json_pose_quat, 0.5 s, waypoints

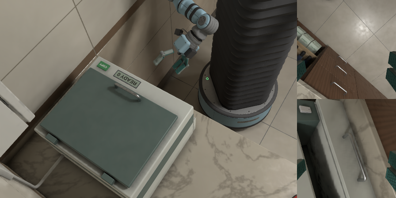R 288 -493 142, 19 -76 -63, -15 61 -78, 120. L 552 212 259, 0 0 -100, 0 100 0, 120. Camera 981 -570 1141, -49 -1 -87, 18 98 -11
{"right": {"position": [0.288, -0.493, 0.142], "rotation": [0.056, -0.110, 0.895, -0.429], "gripper": 0.120}, "left": {"position": [0.552, 0.212, 0.259], "rotation": [0.000, 0.000, -1.000, 0.000], "gripper": 0.120}}

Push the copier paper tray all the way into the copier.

{"done": true}
